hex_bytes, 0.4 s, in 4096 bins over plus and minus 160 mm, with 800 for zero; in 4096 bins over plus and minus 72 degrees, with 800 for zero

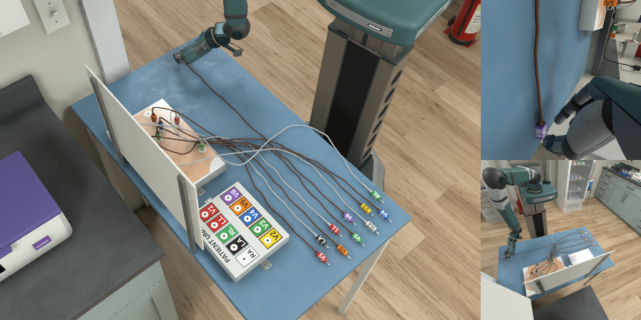R -182 1167 1190, -54 62 58, -70 6 -71, 11, tips 15 29 124, 15 65 126, 7 44 74. Base. Camera 1199, 1 83 55, 100 -1 0

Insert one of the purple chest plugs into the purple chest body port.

8698018DA81280080DF458028387F980E7B87F4800800800800800800
